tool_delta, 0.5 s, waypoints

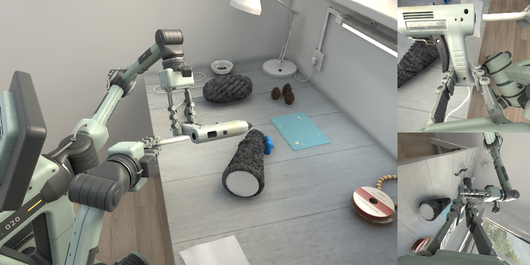R -120 447 502, 20 41 89, -3 -90 43, 9. L -59 509 647, 13 84 -53, -78 -24 -58, 36. Camera 718, -2 64 77, 100 4 0

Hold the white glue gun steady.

R497501505500499500491 L500500499500501500464
